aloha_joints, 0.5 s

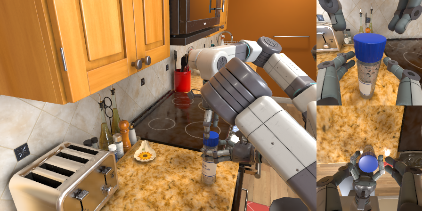R joints -41 135 72 110 -60 91 -29, 415 -108 229, 0 0 -100, 1 -100 0, 74, tips 0 -46 145, 12 45 147, -12 45 147. L joints 137 -15 -106 121 -133 98 41, 409 -107 151, 96 -20 -20, -21 -98 0, 66, tips 0 42 146, 12 -41 147, -12 -41 147. Torso joints 225. Camera 282 602 610, 39 -84 -38, -91 -41 -4
[2.398, -0.260, -1.847, 2.120, -2.325, 1.708, 0.724, 0.52, 0.000, 0.042, 0.146, 0.012, -0.041, 0.147, -0.012, -0.041, 0.147, -0.720, 2.355, 1.258, 1.927, -1.043, 1.583, -0.514, 0.59, 0.000, -0.046, 0.145, 0.012, 0.045, 0.147, -0.012, 0.045, 0.147, 0.225]

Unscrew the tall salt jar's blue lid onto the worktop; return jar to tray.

[2.397, -0.261, -1.847, 2.119, -2.324, 1.709, 0.724, 0.52, 0.000, 0.042, 0.146, 0.012, -0.041, 0.147, -0.012, -0.042, 0.147, -0.730, 2.350, 1.238, 1.967, -1.061, 1.545, -0.493, 0.51, 0.000, -0.041, 0.145, 0.012, 0.040, 0.147, -0.012, 0.041, 0.147, 0.225]
